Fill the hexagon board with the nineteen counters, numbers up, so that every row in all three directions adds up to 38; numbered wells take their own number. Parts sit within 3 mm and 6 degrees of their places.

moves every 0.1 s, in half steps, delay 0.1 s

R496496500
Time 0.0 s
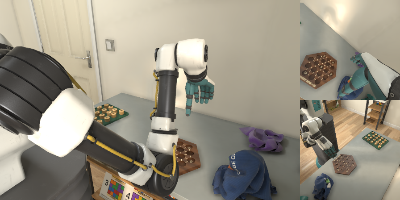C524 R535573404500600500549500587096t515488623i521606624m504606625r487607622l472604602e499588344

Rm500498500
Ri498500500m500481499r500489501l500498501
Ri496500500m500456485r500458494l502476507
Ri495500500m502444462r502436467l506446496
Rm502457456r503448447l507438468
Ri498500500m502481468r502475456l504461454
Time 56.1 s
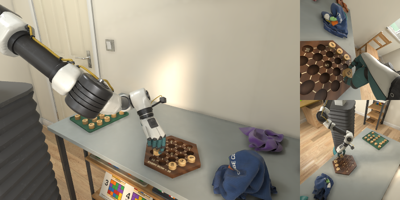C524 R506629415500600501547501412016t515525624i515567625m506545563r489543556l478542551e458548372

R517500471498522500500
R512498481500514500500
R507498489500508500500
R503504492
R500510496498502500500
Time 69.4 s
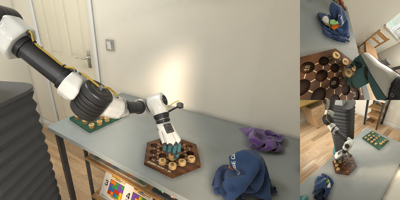C524 R520634415500600500543500410016t515525624i515566625m507545563r490542556l478542551e454558384

R496506502
R498508500
R498508502
R498506500
hold
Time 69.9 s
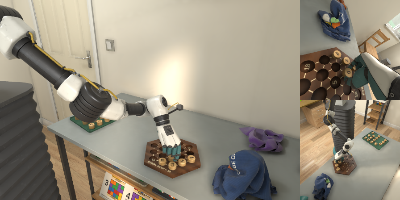C524 R520636415500600499543500410016t515525624i515566625m507545563r490542556l478542551e452560386

R498498500
hold
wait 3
R496496502t502512498i501489498r500501500l500500499
R496496504
hold
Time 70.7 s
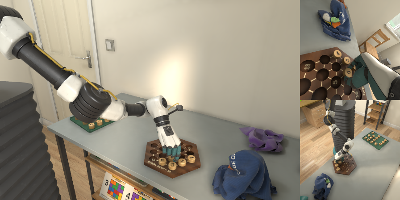C524 R520637415500600499543499410016t516525624i515567625m507545563r490543556l478542551e452560386

R498496502
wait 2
Rt500506499i501494499
R498496500502498500500t500501500i500500501
R498494500t500498500i500502500
R498492500500498500500t500496500i500504500
R498484500t500491500i500509499m500499503r500499502l500499501
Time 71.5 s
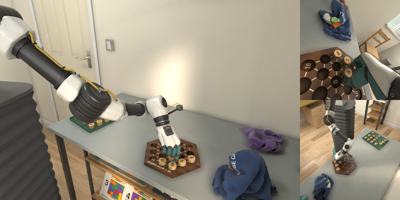C524 R520637416500600500544500410017t516525624i515569626m507545563r490543556l478542551e452560385

R498478502m500499507r500500504l501498505
R498470500t499495500i500505500m500498507r500499504l501499504
R496468502m500499507r500497504l501498504
R493468505500498500500m500500505r500498504l501499504
R489474515500494500500r500499504
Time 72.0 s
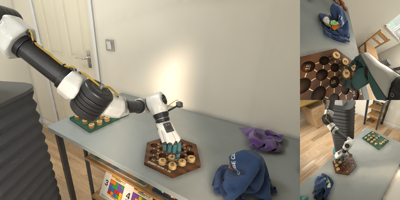C524 R520632416500600500545500410029t515516624i515577626m507543571r490542560l478540555e455556382

R477482532500488500500t500501500r500500504l500501503
R463488549500480500500r500500502l500500502
R447494573500472500500r500500502
R435494592500464500500
R424496608500460500500
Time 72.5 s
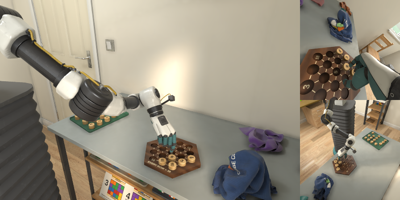C524 R514629424500600500556500417029t515517624i515577626m507544574r490540565l478539559e453557382

R419498615500456500500
R417498619500454500500
R417498621500452500500
R419498619500454500500
R419498619500454500500
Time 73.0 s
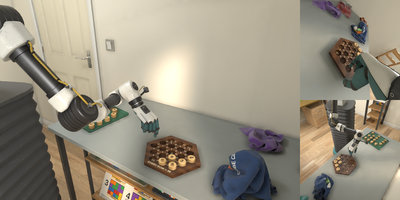C524 R495628452500600500582500442029t515517624i515577626m507544574r490540566l479539559e437574394

R417498617500454500500
R417498617502454500500
R417498617502454498500
R419498617502454498500
R417498619500452500500
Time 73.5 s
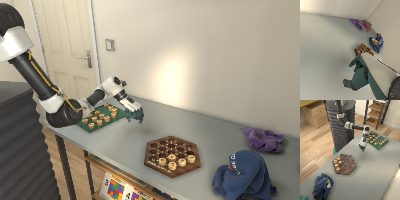C524 R473628483500600500598500481029t515517624i515577626m507544574r490540566l479539559e414583416

R419498617500454500500
R417498615502454500500
R417498617502454500500
R417500615502454500500
R419504613502454500500
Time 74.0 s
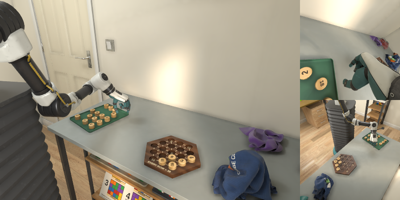C524 R455629509500600499599500516029t515517624i515577626m507544574r490540566l479539559e402581430

R424508606502458500500
R433512596502462500500
R445512577502470500500
R456512560502476500500
R468508543502482500500
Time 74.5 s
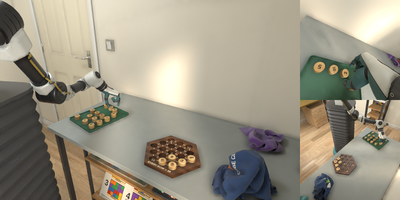C524 R438631534500600499588500548029t515517624i515577626m507544574r490540566l479539559e394574445

R475506530502486500500
R482502518
R489500511500494500500
R495498506
hold
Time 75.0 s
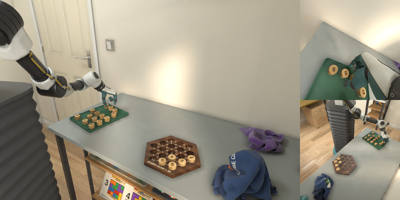C524 R433633541500600500582500557029t515517624i515577626m507544574r490540566l479539559e392570451

R498498500
hold
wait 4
R498496496
hold
hold
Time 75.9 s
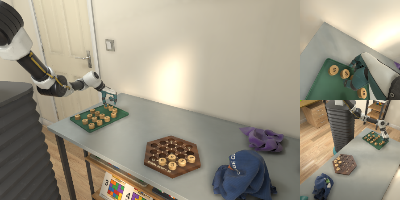C524 R433633542500600500582500558029t515517624i515577626m507544574r490540566l479539559e392569451

hold
R498506500t500505500i500493500
R498516500
R498520498i500493500
R498516498t500504500i500493500
R498510498t500504500i500493500
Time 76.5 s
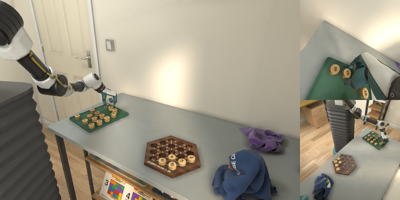C524 R433636542500600499582500558021t515521624i515571626m507544574r490540566l479539559e393569452

Rt500504500i501493500
R498498498502502500500t500502500i501496499
Rt500507498i501492497m500500499r500500498l500501499
R498498500500502500500t501512497i502487496m500500497r500500497l501500497
Rt501514497l501501497
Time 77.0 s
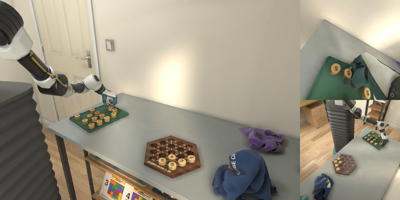C524 R433638542500600500582500557017t515523624i515565625m507544573r490540565l478539559e393568452

R498496500i501487497m500500497r500500497
Rt501510498i501491498m500500497r500500497l501501497
Rt501506499i501494499m500500497
R496490498m500500497r500500497l500500498
R496480498m500500497r500501498l500501498
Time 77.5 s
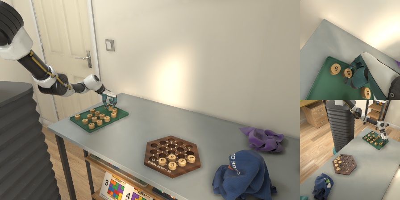C524 R433638542500600500582500557017t515523624i515566626m507544568r490540561l479540554e393568452

R498468496500502500500i500493498
R503458488500504500500
R510454475500510500500
R522458456500518500500
R534470431500528500500
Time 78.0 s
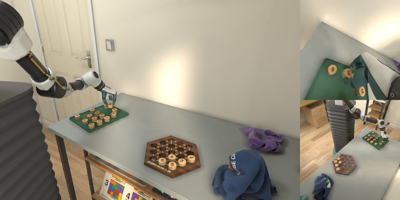C524 R434631540500600500584500554017t515523624i515566626m507544566r490541559l479541553e392571449

R549480408500538500500t500508498i501492498m500501499r500501499
R556488389500544500500t500510498i501490498m500501498r500501498l500500499
R563494379498550500500t501511498i502489497
R566496371498552500500t501512498i502488497m500500498r499501498l500501499
R568498372498554500500t501513497i502487496l500501499
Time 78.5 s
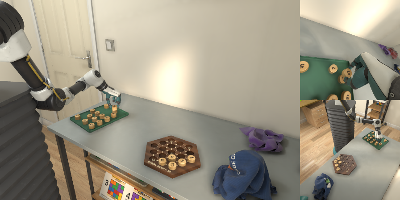C524 R447627515500600500598500522017t515523624i515565626m507545564r490542557l478541552e397581431

R568498370498554500500
R568498370498556500500
R568496370498554498500
R568496370498554498500
R568496370500554500500
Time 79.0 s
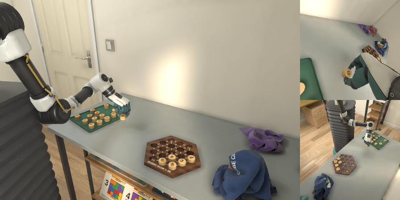C524 R464627484500600500597500478016t515523624i515565625m507545563r489543557l478542551e410585413

R570498370500556500500
R570498370498556500500
R568496372498554500500
R568496372498554500500
R568498370498554500500
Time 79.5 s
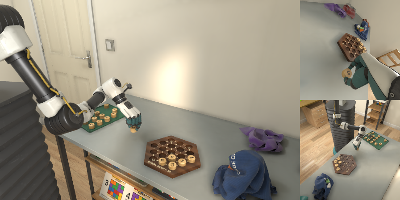C524 R479627456500600501580500441016t515523624i515565625m507545563r489543557l478542551e426580396

R565500377498552500500
R561502387500548500500
R549502406500540500500
R539502423500534502500
R529500442498526502500
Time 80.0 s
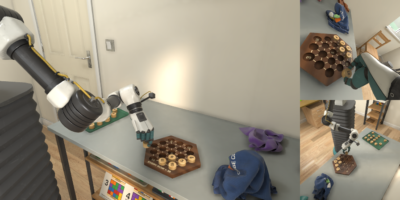C524 R495628426501600501548500412016t515523624i515565625m507545563r489543557l478542551e451558376

R522500458498518500500
R515500471500512500500t501512497i502490497r500501499
R508500481500508500500t500507499i501493499
R505504490t501506499i501495499m499500501r500500501
R500510496l501499501
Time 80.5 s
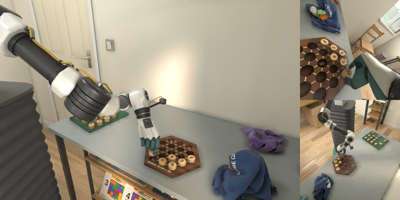C524 R500629417500600500536500407017t515524624i515566626m507545563r490543556l478542551e455552373

R498512500500502500500i501493498m500500502r500499502
R498512500t500506499l501499502
R498510500
R498506502
hold
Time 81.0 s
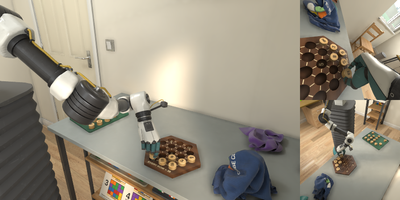C524 R500633416500600500535500406017t515523624i515566625m507545565r490542558l479541553e452556375

hold
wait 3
R500498502
hold
hold
hold
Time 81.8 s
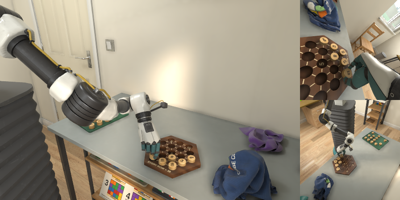C524 R500633416500600500535500406017t515523624i515566625m507545565r490542558l479541553e452557375

R498498502
R496500502
R496504502
R498506502
R498508502
R498508502
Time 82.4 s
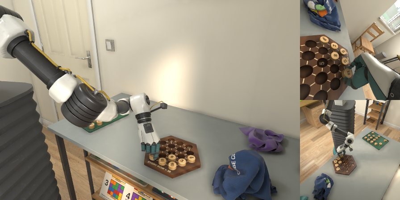C524 R500635417500600500535500406017t515523624i515566625m507545565r490542558l479541553e451558376

R498506502
R500504502m500500501
Rt502508499i501491498
Rt502509499i501490498m500500499r500500499l500501499
Rt503510498i502488497m500500498r500501498
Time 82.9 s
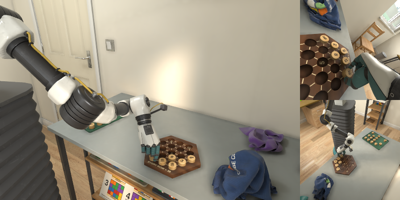C524 R500636416500600500535500406017t514524624i515566626m507544566r490542558l479541553e450560376

Rt503511498i502487497l500501498
Rt501507498i501491498
R498496502500498500500t500503499i500496499
Rt499500500i500499500m500500501r500499501l500500501
R498496502500498500500t500498500i500502500
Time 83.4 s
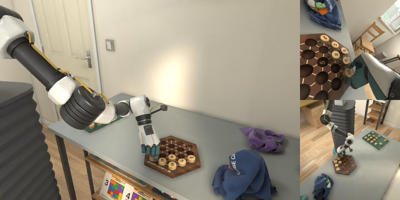C524 R500636416500600500535500406017t515524624i515567626m507544564r490543557l478542551e450560376

R498494502500498500500t500496500i500504500
R498488502t500491500i500511499m500500502r500500502l501499502
R498484502t500493500m500499505r500500503l501498503
R498480500t500497500i500506500m499500506r500499504l500500503
R498480500m499500506r500500504l500499504
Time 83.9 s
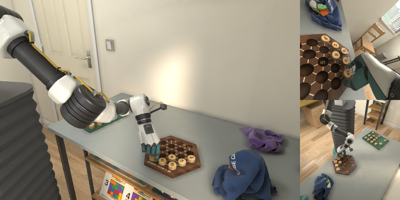C524 R500635417500600500537500407030t515516624i515577625m507544568r490542560l479540554e451558375

R498482500m500500505r500500502l500499504
R498486502i500499500r500500502
Rm500500502r500500502l501499502
hold
Rr500499501
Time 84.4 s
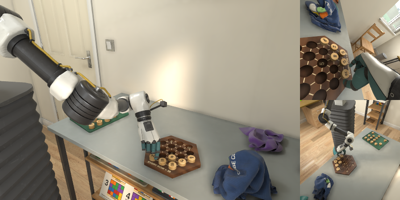C524 R500632417500600500537500407029t515516624i515577626m507544574r490542564l478539559e453555374

Rr500499501
hold
R498494502r500499501
R496488504500498500500
R493482509500494500500
R484478519500484500500
R473480532500474500500
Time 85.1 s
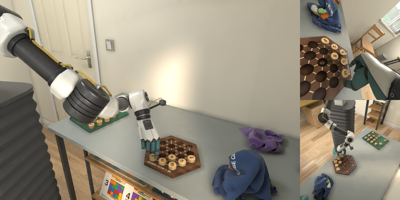C524 R499630418500600500539500408029t515516624i515577626m506544574r490540566l479539559e454554374

R462484547500462500500
R453490558500452500500
R446494567500444500500
R441496571500440498500
R441498575500440498500
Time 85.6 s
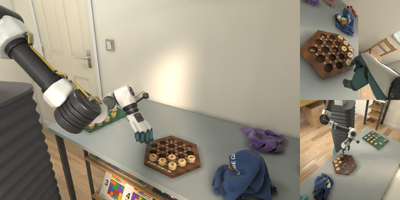C524 R489628430499600500570501428029t515517624i515577626m506544574r490540566l479539559e447561373

R439498575500438498500
R441498575500438500500
R441498573500438500500
R441498573500438500500
R441498573500438500500
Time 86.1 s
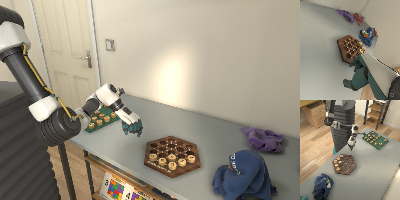C524 R475628448500600500596500472029t515517624i515577626m506544574r490540566l479539559e430576377

R441498575502438500500
R439498575502438500500
R439498573502440500500
R439498573500440500500
R441498571500440500500
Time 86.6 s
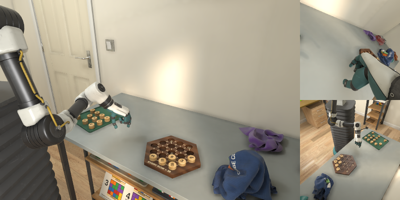C524 R459628467500600500596500528029t515517624i515577626m506544574r490540566l479539559e412584383

R441498573502438500500
R441498573502438500500
R441500573502438500500
R441498573500438500500
R441498573500438500500
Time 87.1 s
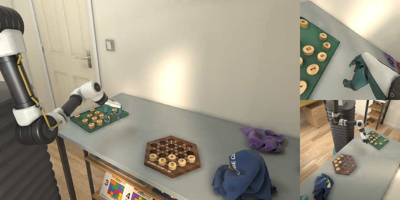C524 R446628485500600500569500572029t515517624i515577626m506544574r490540566l479539559e403587391

R441498573500438500500
R441500573502438500500
R439502575502438502500
R441504573500438502500
R441508573500438500500
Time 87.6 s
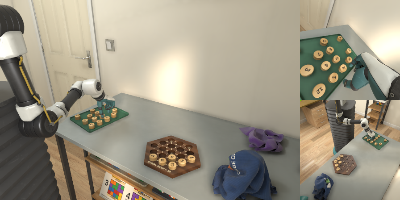C524 R433628501500600500530500595029t515517624i515577626m506544574r490540566l479539559e400588401

R441510571500440500500
R444512565500444500500
R451510558500450502500
R459510549500458500500
R468508539502466500500
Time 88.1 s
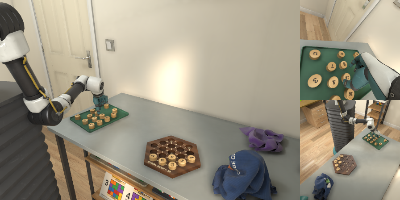C524 R420632517500600500483500599029t515517624i515577626m506544574r490540566l479539559e398586418

R473506528502474500500
R482502518500482500500
R487502511500490500500
R491500507500494500500
hold
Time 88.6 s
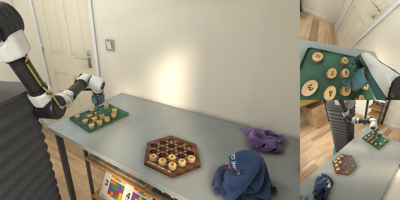C524 R415634522500600500467500594029t515517624i515577626m506544574r490540566l479539559e398583426

R498496502500498500500
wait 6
R498498498
hold
hold
R498496498
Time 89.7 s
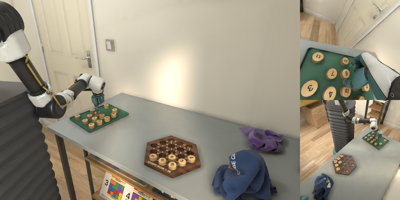C524 R415634523500600500465500594029t515517624i515577626m506544574r490540566l479539559e398583427

hold
R498498498t500505500i500494500
R498506500
R498516500i500494500
R498520500t500504500i500494500
R496516500i500494500
R498508500t500504500i500494500
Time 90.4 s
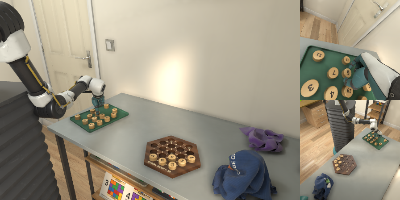C524 R415637523500600500465500594019t515523624i515569626m506544574r490540566l479539559e398583427

Rt500504500i500494500
R498500498t500502500i500496499
R498498498500502500500t500507499i501492498m500500498r500500499l500500499
Rt501512497i502488496m500500497r500500497l500500497
R498498500t501513497i502488497m500500497l501500497
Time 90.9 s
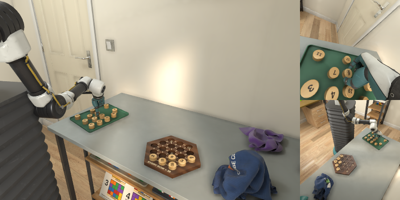C524 R415638523500600500466500594017t515523625i515566626m506544573r490540565l479539559e398583427

Rt501515496i502486496m500500497r500500497
Rt501514497m500500497r500500497l501501497
Rm500500497
R498492500m500500497r500500497
R498482498m500500497r500501497l500500498
R500468496500502500500
